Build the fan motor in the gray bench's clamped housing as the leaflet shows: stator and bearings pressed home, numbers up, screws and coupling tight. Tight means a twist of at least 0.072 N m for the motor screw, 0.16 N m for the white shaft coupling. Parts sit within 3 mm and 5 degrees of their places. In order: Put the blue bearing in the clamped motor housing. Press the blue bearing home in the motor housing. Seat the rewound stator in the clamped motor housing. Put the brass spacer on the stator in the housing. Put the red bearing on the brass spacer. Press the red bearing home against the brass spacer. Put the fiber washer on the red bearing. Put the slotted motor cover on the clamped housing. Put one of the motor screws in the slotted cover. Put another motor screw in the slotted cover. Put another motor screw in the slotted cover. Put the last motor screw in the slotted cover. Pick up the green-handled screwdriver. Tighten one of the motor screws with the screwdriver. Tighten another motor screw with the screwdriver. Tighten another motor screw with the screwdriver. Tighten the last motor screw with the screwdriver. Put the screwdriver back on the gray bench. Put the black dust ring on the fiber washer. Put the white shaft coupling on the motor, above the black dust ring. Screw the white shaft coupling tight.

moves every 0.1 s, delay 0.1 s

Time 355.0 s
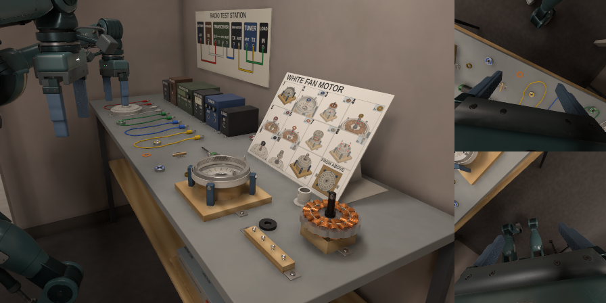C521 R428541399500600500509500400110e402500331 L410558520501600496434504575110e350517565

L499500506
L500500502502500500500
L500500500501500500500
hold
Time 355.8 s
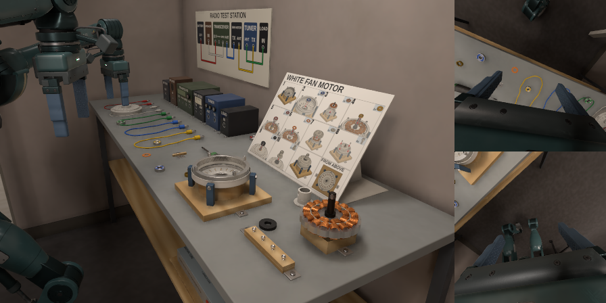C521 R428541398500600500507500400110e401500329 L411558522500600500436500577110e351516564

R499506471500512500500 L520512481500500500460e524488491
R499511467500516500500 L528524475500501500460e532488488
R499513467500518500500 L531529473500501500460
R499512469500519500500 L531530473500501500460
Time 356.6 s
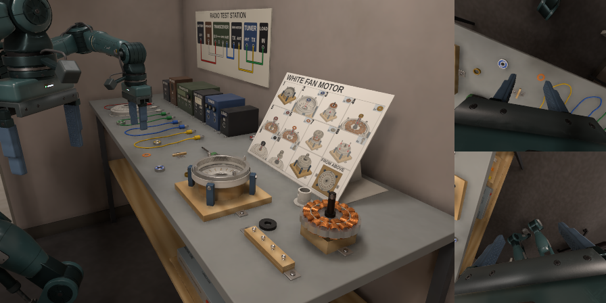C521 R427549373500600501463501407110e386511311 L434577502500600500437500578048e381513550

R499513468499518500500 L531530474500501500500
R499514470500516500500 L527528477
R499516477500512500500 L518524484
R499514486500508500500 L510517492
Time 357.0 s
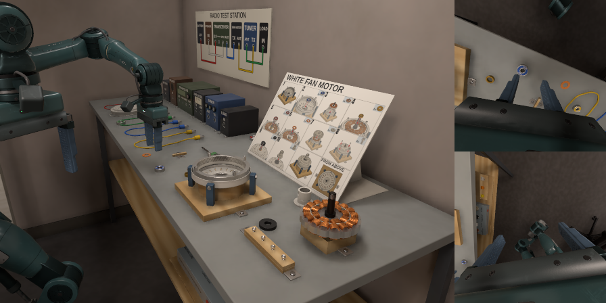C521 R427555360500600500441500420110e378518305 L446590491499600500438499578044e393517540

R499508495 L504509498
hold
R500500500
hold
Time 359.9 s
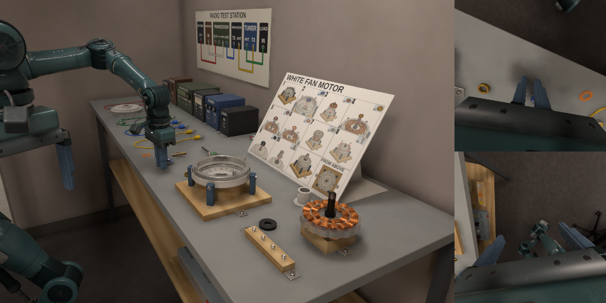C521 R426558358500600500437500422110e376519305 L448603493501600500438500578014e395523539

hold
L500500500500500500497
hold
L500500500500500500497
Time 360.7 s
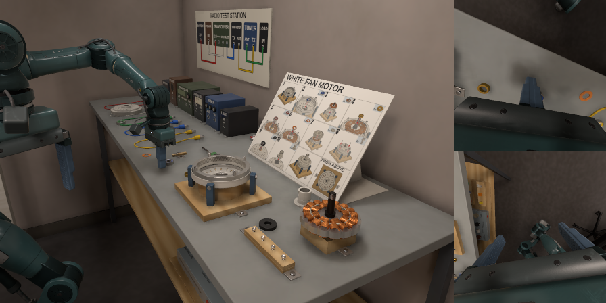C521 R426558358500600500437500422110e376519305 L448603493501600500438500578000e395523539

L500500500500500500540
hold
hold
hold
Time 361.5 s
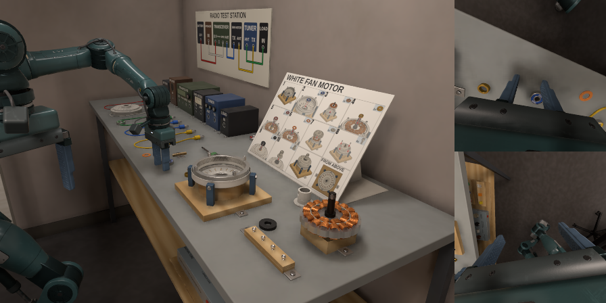C521 R426558358500600500437500422110e376519305 L448603493500600500438500578044e395523539

L500485500
L500485500
L500489500
L500494500
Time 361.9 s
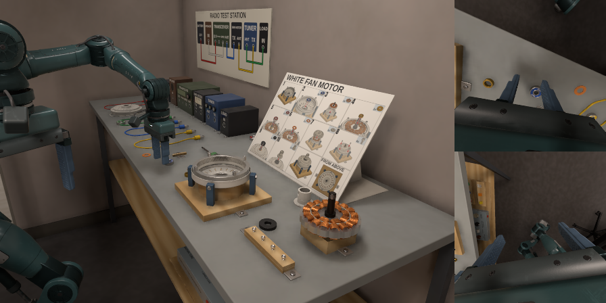C521 R426558358500600500437500422110e376519305 L448597493501600500438501578044e394520540

hold
hold
hold
L504501510
L508501521e495498505
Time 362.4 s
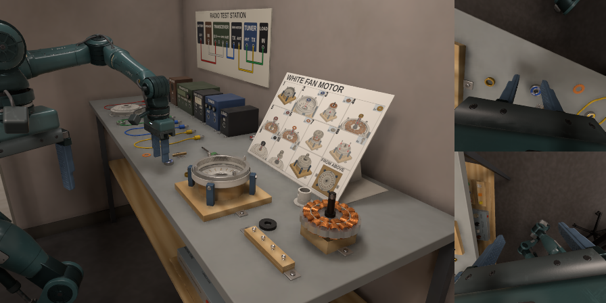C521 R426558358500600500437500422110e376519305 L448596493501600500438500578044e393520540

Re500497501 L509501525
L508500521500501500500
L504500512
L502500504500500500500
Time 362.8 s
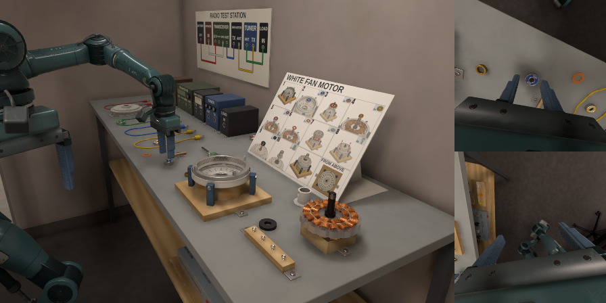C521 R426558358500600500437500422110e376518305 L452597503500600500438500579044e391520542

hold
hold
L500509500
L499517501
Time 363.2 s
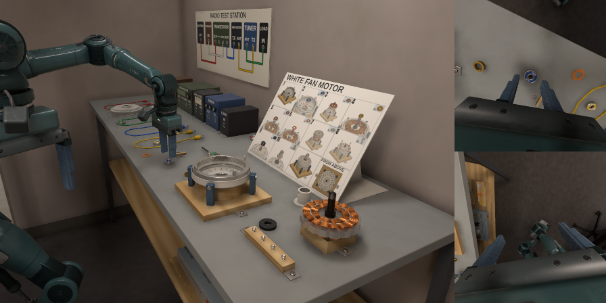C521 R426558358500600500437500422110e376518305 L452597503501600500438500579044e392521542

L499517501
L500511500
L500506499
hold
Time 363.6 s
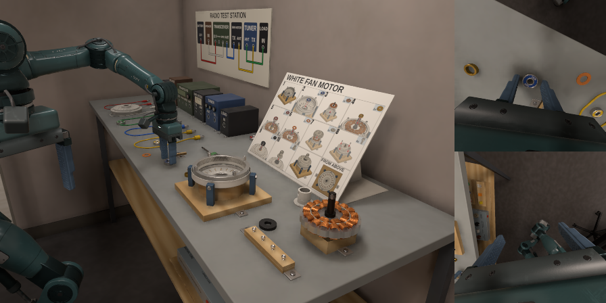C521 R426558358500600500437500422110e376518305 L452603503500600500438500579044e392523542

L500500500
L500500500500500501495
hold
L501500500500500500495
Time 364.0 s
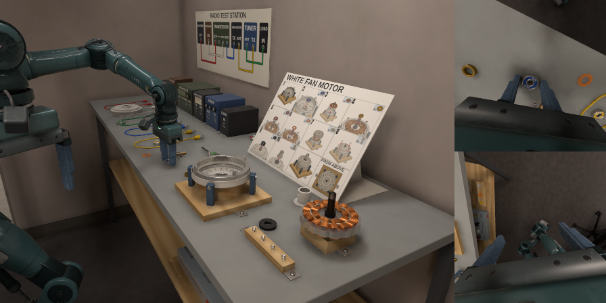C521 R426558358500600500437500422110e376518305 L452603503499600500438500579039e393523542

L500500500500500499495
L500500500500500500495
L500500500500500500495
L500500500500500500495
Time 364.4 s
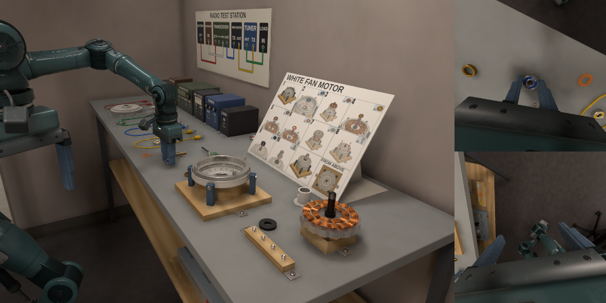C521 R426558358500600500437500422110e376518305 L452603503500600500438500579031e393523542

hold
L500500500500500500495
L500500500500500500504
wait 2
L500496500
L500490499
L498481491
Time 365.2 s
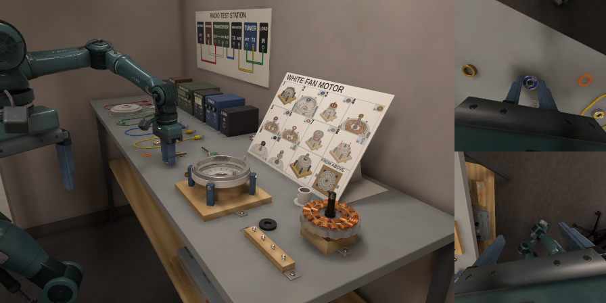C521 R426558358500600500437500422110e376518305 L452602503500600500438500579031e392523542

L494473481
L490469469
L488470461
L487474456
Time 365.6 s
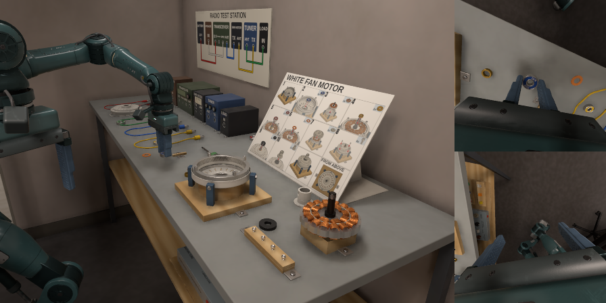C521 R426558358500600500437500422110e376518305 L449591493500600500438500579031e394517539

L486477453e512483479
L486479453
L486479453500500500500
L487480454
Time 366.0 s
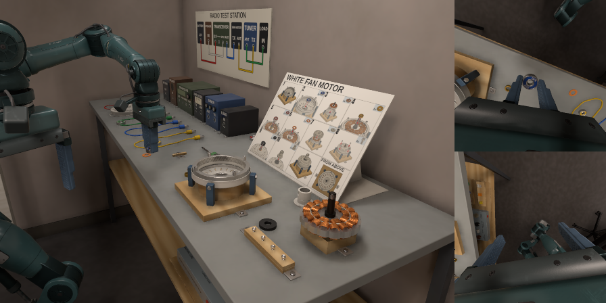C521 R426558358500600500437500422110e376518305 L443581473500600500438500579031e399510530

L487481457500500500500
L490485465
L493489475500500500500
L497494487
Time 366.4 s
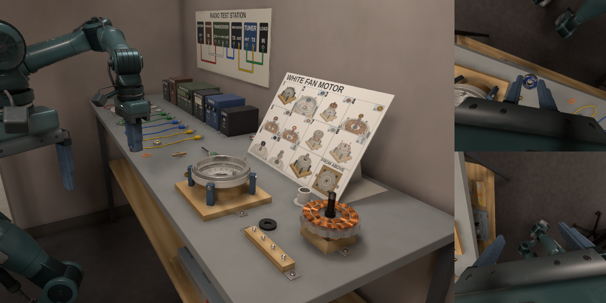C521 R426558358500600500437500422110e376518305 L438573456500600500438500579031e403506520

hold
hold
hold
B503499501
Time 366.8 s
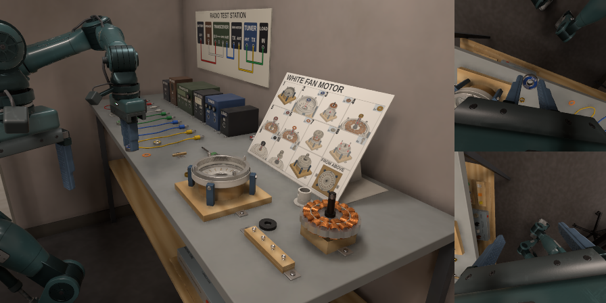C521 R426558358500600500437500422110e376518305 L438572454500600500438500579031e403506519

B510495506
B522490512
L501501500 B534485518
B544481522
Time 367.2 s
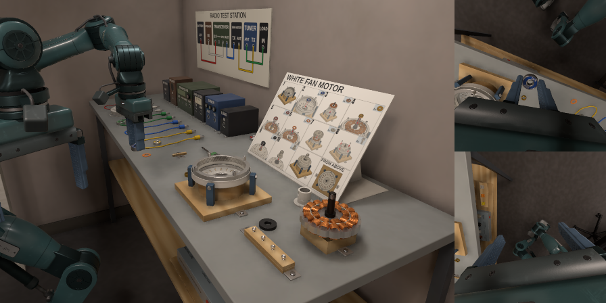C521 R437558358500600500439500420110e389518303 L445572455500600500436500577031e409506519

B551478526
B556477529
B559476531
B560475532
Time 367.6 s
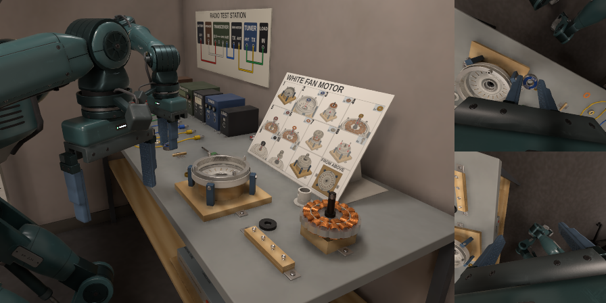C521 R467558361500600500446500416110e424518302 L468572457500600500430500571031e425506518

B557476530
B552478527
B545481524
B536484520
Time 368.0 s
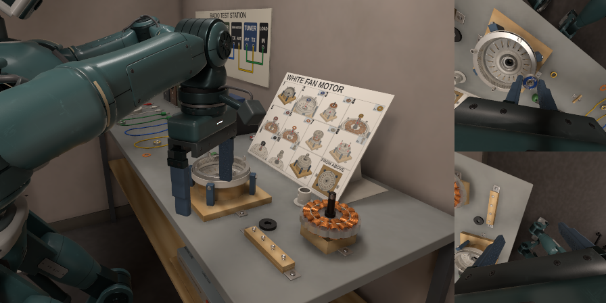C521 R497558366499600500454500411110e458518303 L489573462500600500424500565031e442506519

B526489514
R498499500500500499500 B515493508
hold
R499499500
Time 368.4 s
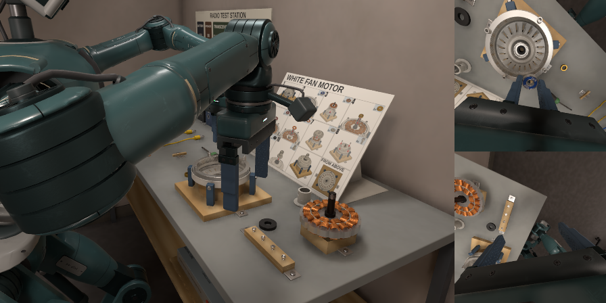C521 R507559368500600500456500410110e469518304 L496573464500600500422500563031e447506520

hold
hold
hold
hold
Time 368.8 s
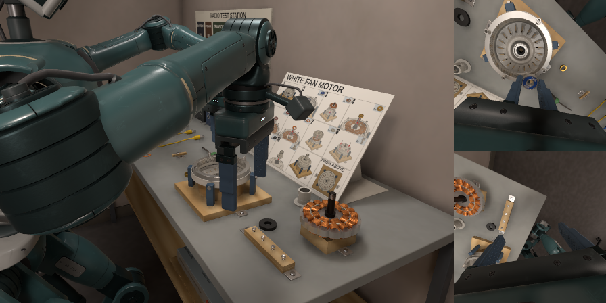C521 R506558368500600500456500410110e469518304 L495573464500600500422500563031e447506520

L500502489
L500506478
L499515470
L499522470
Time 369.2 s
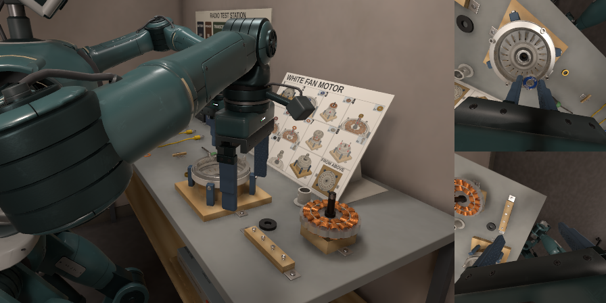C521 R506558368500600500456500410110e469518304 L495576456500600500422500563031e451507514

L500525482500500499500
L500522494
L499514500
hold
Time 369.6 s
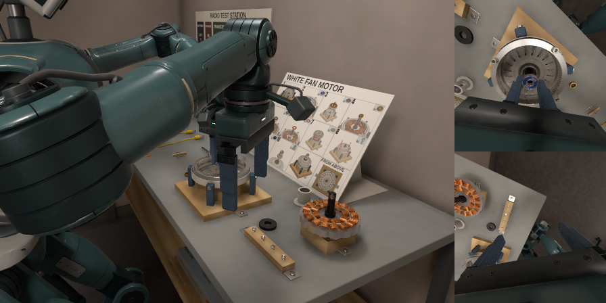C521 R506558368500600500456500410110e469518304 L495585451500600500422500563031e454512511

L500500500
hold
L500501499
L500505497
L500509496
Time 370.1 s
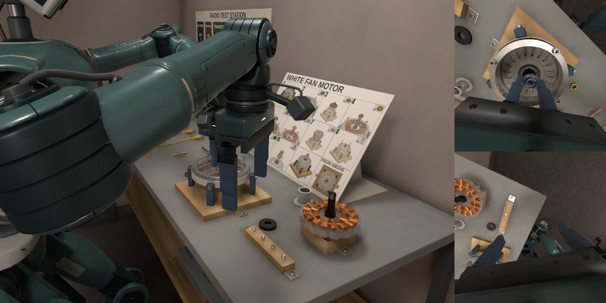C521 R506558368500600500456500410110e469518304 L495585450500600500422500563031e454512511

L500509497
L500507499
L500505500
L500504500
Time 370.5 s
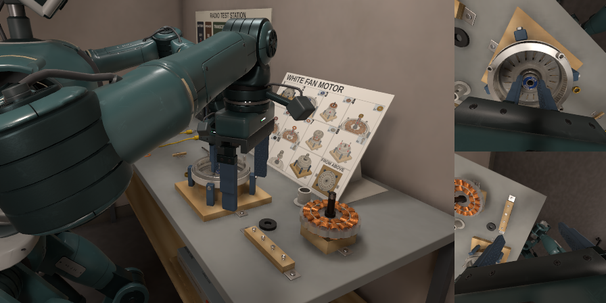C521 R506558368500600500456500410110e469518304 L495589450500600500422500563031e455514510

hold
L500501500
hold
hold
L500500500500500500510
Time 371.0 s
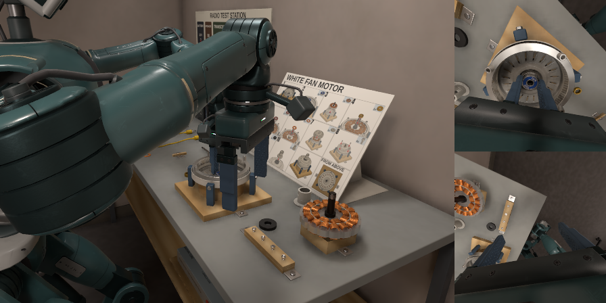C521 R506558368500600500456500410110e469518304 L495590450500600500422500563031e455514510

L500500500500500500508
hold
hold
L500499500
L500497500
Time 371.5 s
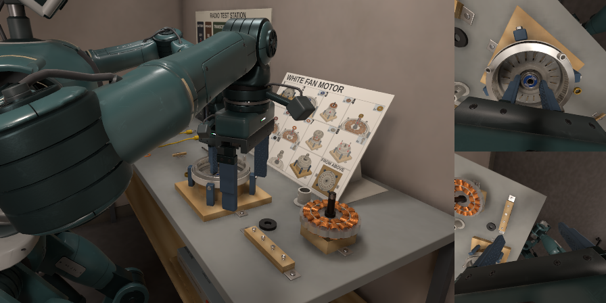C521 R506558368500600500456500410110e469518304 L495590450500600500422500563039e455514510

L501495500
L501495500
L500496500
hold
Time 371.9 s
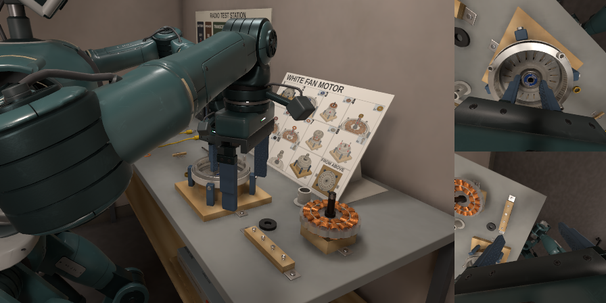C521 R506558368500600500456500410110e469518304 L495588450500600500422500563039e455513510

hold
L500500500501500501495
hold
L500500500500500500495
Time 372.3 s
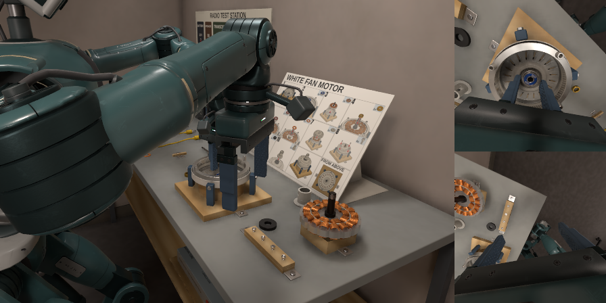C521 R506558368500600500456500410110e469518304 L495587450500600501422499563034e455513509

L500500500500500500495
L500500500500500500495
L500500500500500500495
L500500500500500500495
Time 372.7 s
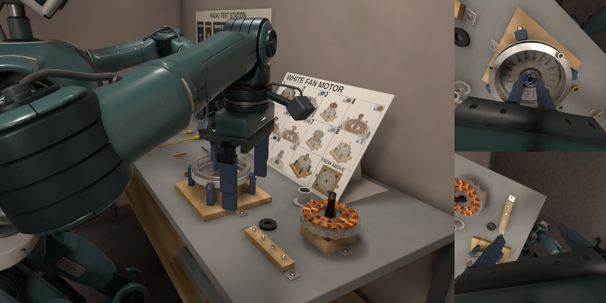C521 R506558368500600500456500410110e469518304 L495587450500600500422499563024e455513509

L500500500500500500495
L500500500500500500495
L500500500500500500495
L500500500500500500495
